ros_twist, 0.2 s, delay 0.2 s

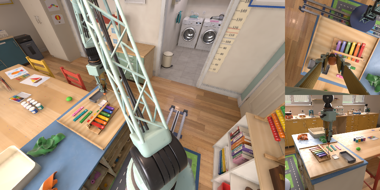R 650 -384 1012, 0 0 -100, -20 98 0, 32. Camera 17 136 1648, 32 -65 -69, -90 -44 0

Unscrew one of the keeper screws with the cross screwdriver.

twist: {linear: {x: 0.005, y: 0.003, z: 0.000}, angular: {x: -0.01, y: 0.00, z: -1.50}}
gripper: {position: 0.000}
